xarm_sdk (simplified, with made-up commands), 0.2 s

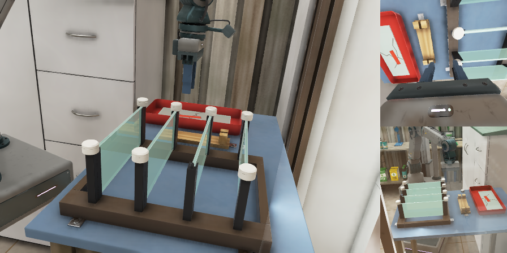R 393 407 186, 0 0 -100, 32 -95 0, 46. Camera 742 -251 375, -42 83 -37, 87 48 8
arm.set_servo_cartesian([392.9, 406.7, 186.4, 179.9, 0.0, 18.9])
arm.set_gripper_position(354)

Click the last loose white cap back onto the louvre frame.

arm.set_servo_cartesian([338.8, 420.0, 177.2, 179.8, 0.2, 18.9])
